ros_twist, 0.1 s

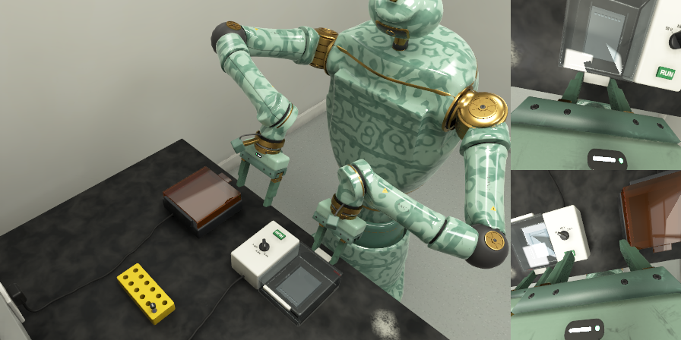R 534 -61 159, 34 1 -94, 0 -100 -1, 84. L 486 137 62, 36 0 -93, 1 -100 0, 45. Camera 1048 471 922, -51 -52 -68, -72 69 0

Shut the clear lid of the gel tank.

right_twist: {linear: {x: 0.000, y: 0.000, z: 0.000}, angular: {x: 0.00, y: 0.00, z: 0.00}}
right_gripper: {position: 0.084}
left_twist: {linear: {x: -0.007, y: -0.005, z: 0.096}, angular: {x: 0.00, y: 0.00, z: 0.00}}
left_gripper: {position: 0.066}
